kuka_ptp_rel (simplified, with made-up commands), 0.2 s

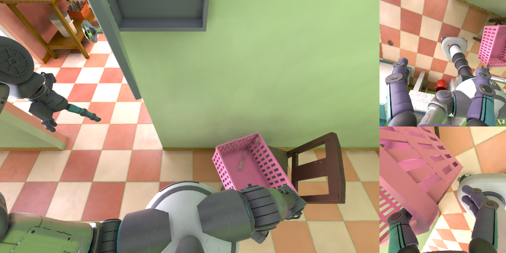R joints -2 53 67 87 -37 62 167, -35 -310 647, 29 -22 -93, -77 52 -37, 49, tips 0 -31 96, 8 30 97, -8 30 97. L joints 166 27 38 73 -32 -109 114, 283 212 1282, 0 0 -100, 0 -100 0, 83, tips 0 50 96, 8 -49 97, -8 -49 97. Torso joints 370. Camera 45 -14 1591, 48 -10 -87, -21 -98 0

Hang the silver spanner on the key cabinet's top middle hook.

R: PTP_REL {A1 0.42, A2 3.28, A3 -0.68, A4 5.95, A5 -0.35, A6 2.47, A7 -1.61}
R: GRIP(49.5)
